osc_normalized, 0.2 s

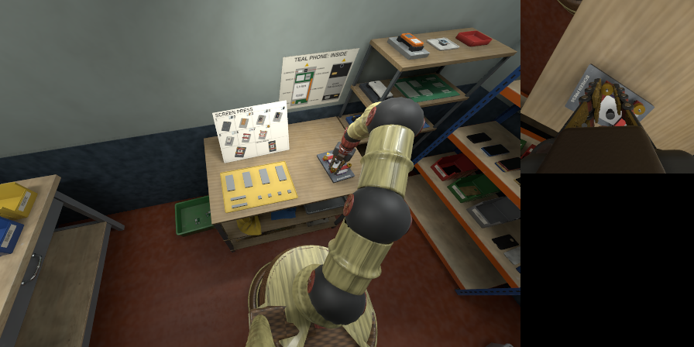R 603 -300 64, 0 0 -100, 66 75 0, 24. Base. Camera 48 179 967, 53 -6 -84, -11 -99 0

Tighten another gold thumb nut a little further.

[0.004, -0.002, 0.000, 0.003, 0.003, -0.307, 0.77, 0.000, 0.000, 0.000]
